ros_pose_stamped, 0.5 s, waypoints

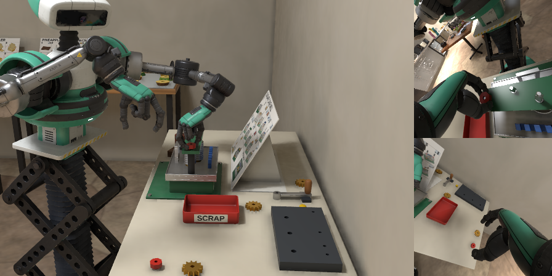R 417 -242 339, 0 1 -100, 98 19 0, 67, tips 15 6 124, 24 88 125, 6 87 125, -10 40 66, -22 39 59. L 425 72 181, -1 1 -100, 78 62 0, 20, tips 21 -26 124, 24 -61 125, 5 -61 124, -10 -43 56, -22 -42 51. Base. Camera 961 -1244 692, -32 89 -33, 94 34 0
right_pose: {position: {x: 0.4170, y: -0.2422, z: 0.3386}, orientation: {x: -0.634, y: -0.773, z: -0.003, w: 0.003}}
right_gripper: {position: 0.0667}
right_thumb: {thumb_x: 0.0146, thumb_y: 0.0058, thumb_z: 0.1244}
right_index: {index_x: 0.0235, index_y: 0.0875, index_z: 0.1250}
right_middle: {middle_x: 0.0064, middle_y: 0.0874, middle_z: 0.1252}
right_ring: {ring_x: -0.0097, ring_y: 0.0401, ring_z: 0.0657}
right_little: {little_x: -0.0216, little_y: 0.0388, little_z: 0.0592}
left_pose: {position: {x: 0.4253, y: 0.0719, z: 0.1809}, orientation: {x: -0.435, y: -0.900, z: -0.001, w: 0.003}}
left_gripper: {position: 0.0202}
left_thumb: {thumb_x: 0.0212, thumb_y: -0.0260, thumb_z: 0.1239}
left_index: {index_x: 0.0243, index_y: -0.0613, index_z: 0.1252}
left_middle: {middle_x: 0.0055, middle_y: -0.0609, middle_z: 0.1245}
left_ring: {ring_x: -0.0097, ring_y: -0.0427, ring_z: 0.0558}
left_little: {little_x: -0.0219, little_y: -0.0418, little_z: 0.0509}
base: {forward: 0.0000, left: 0.0000, turn_left: 0.000}

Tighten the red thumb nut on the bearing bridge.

right_pose: {position: {x: 0.4171, y: -0.2420, z: 0.3388}, orientation: {x: -0.635, y: -0.773, z: -0.003, w: 0.003}}
right_gripper: {position: 0.0669}
right_thumb: {thumb_x: 0.0147, thumb_y: 0.0051, thumb_z: 0.1244}
right_index: {index_x: 0.0235, index_y: 0.0883, index_z: 0.1250}
right_middle: {middle_x: 0.0064, middle_y: 0.0878, middle_z: 0.1252}
right_ring: {ring_x: -0.0097, ring_y: 0.0403, ring_z: 0.0651}
right_little: {little_x: -0.0214, little_y: 0.0388, little_z: 0.0592}
left_pose: {position: {x: 0.4255, y: 0.0718, z: 0.1816}, orientation: {x: -0.438, y: -0.899, z: -0.002, w: 0.004}}
left_gripper: {position: 0.0248}
left_thumb: {thumb_x: 0.0210, thumb_y: -0.0229, thumb_z: 0.1241}
left_index: {index_x: 0.0246, index_y: -0.0643, index_z: 0.1255}
left_middle: {middle_x: 0.0052, middle_y: -0.0640, middle_z: 0.1248}
left_ring: {ring_x: -0.0099, ring_y: -0.0421, ring_z: 0.0561}
left_little: {little_x: -0.0215, little_y: -0.0413, little_z: 0.0516}
